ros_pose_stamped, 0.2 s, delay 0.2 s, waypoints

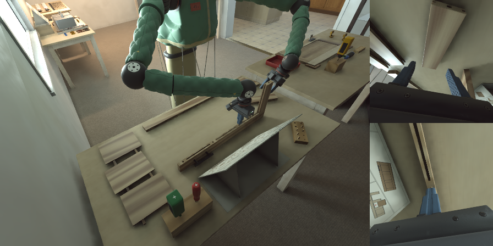R 717 -190 82, -1 0 -100, -100 -3 1, 0. L 611 152 77, -22 -50 -84, 91 -41 0, 71. Base. Camera 1168 -802 782, -62 37 -69, 57 82 -7
right_pose: {position: {x: 0.7175, y: -0.1900, z: 0.0815}, orientation: {x: 0.716, y: -0.698, z: -0.002, w: 0.004}}
right_gripper: {position: 0.0000}
left_pose: {position: {x: 0.6110, y: 0.1520, z: 0.0775}, orientation: {x: 0.806, y: 0.520, z: -0.238, w: 0.154}}
left_gripper: {position: 0.0706}
base: {forward: 0.0000, left: 0.0000, turn_left: 0.000}

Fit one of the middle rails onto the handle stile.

right_pose: {position: {x: 0.7175, y: -0.1904, z: 0.1010}, orientation: {x: 0.717, y: -0.698, z: -0.002, w: 0.001}}
right_gripper: {position: 0.0002}
left_pose: {position: {x: 0.6124, y: 0.1505, z: 0.0425}, orientation: {x: 0.804, y: 0.523, z: -0.237, w: 0.155}}
base: {forward: 0.0000, left: 0.0007, turn_left: 0.000}
